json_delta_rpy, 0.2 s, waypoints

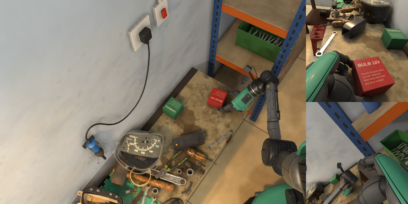R 524 -51 254, -27 93 -25, 96 28 -1, 96, tips 15 -12 123, 21 106 124, 4 106 125, -13 107 122, -28 104 102. L 573 305 17, 41 54 -73, 82 -57 4, 43, tips 15 -8 124, 15 -88 126, 6 -44 72, -10 -40 63, -21 -39 57. Camera 7 550 1165, 47 5 -88, -12 -99 -12

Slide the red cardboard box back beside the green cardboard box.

{"right": {"position": {"x": -0.1, "y": -0.1, "z": 0.1}}, "left": {"position": {"x": 9.6, "y": 16.8, "z": 0.6}, "rotation": {"roll": 0.0, "pitch": 0.0, "yaw": -2.0}, "grip": 0.29, "thumb": {"thumb_x": 1.0, "thumb_y": -15.0, "thumb_z": -1.0}, "index": {"index_x": 1.0, "index_y": 14.0, "index_z": 0.0}, "middle": {"middle_x": 0.0, "middle_y": 0.0, "middle_z": -3.0}, "ring": {"ring_x": 0.0, "ring_y": 0.0, "ring_z": -3.0}, "little": {"little_x": 1.0, "little_y": 0.0, "little_z": -2.0}}}
